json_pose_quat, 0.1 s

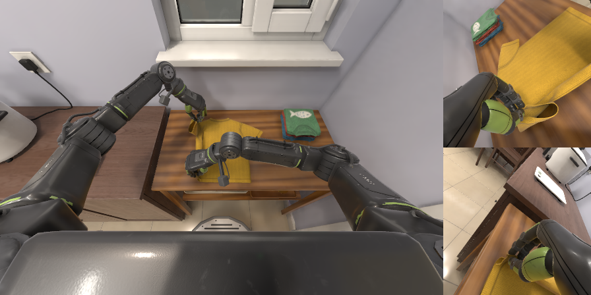R 326 97 37, 1 10 -99, 1 99 10, 0, tips 17 42 123, 23 56 126, 4 53 125, -12 50 122, -28 52 109. L 559 114 96, 0 11 -99, 0 99 11, 0, tips 16 -44 121, 21 -57 125, 4 -55 124, -12 -53 122, -28 -55 109. Base. Head 0 57. Camera 93 1 596, 54 0 -84, 0 -100 0
{"right": {"position": [0.326, 0.097, 0.037], "rotation": [0.004, 0.003, 0.999, 0.051], "gripper": 0.000, "thumb": [0.017, 0.042, 0.123], "index": [0.023, 0.056, 0.126], "middle": [0.004, 0.053, 0.125], "ring": [-0.012, 0.050, 0.122], "little": [-0.028, 0.052, 0.109]}, "left": {"position": [0.559, 0.114, 0.096], "rotation": [0.000, -0.002, -0.999, -0.054], "gripper": 0.000, "thumb": [0.016, -0.044, 0.121], "index": [0.021, -0.057, 0.125], "middle": [0.004, -0.055, 0.124], "ring": [-0.012, -0.053, 0.122], "little": [-0.028, -0.055, 0.109]}, "base": [0.000, 0.000, 0.000], "head": [0.001, 1.002]}

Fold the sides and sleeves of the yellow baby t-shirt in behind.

{"right": {"position": [0.326, 0.092, 0.038], "rotation": [0.004, 0.008, 0.998, 0.060], "thumb": [0.018, 0.058, 0.116], "index": [0.021, 0.044, 0.121], "middle": [0.005, 0.050, 0.123], "little": [-0.027, 0.051, 0.109]}, "left": {"position": [0.558, 0.093, 0.101], "rotation": [0.001, -0.002, -0.998, -0.062], "thumb": [0.017, -0.056, 0.116], "index": [0.020, -0.046, 0.121], "middle": [0.004, -0.053, 0.123]}}
